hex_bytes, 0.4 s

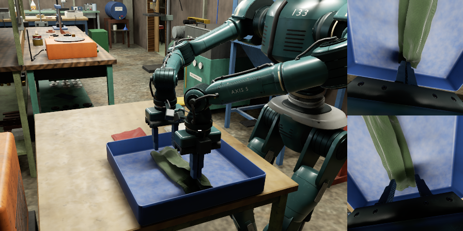R -20 445 876, 0 100 1, -92 1 -40, 50. L 66 448 716, 0 100 -1, 93 1 38, 2. Base. Camera 518, 1 37 93, 100 -2 0

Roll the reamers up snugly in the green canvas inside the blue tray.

8008008008008008008B78118D0772800800800F56800800800
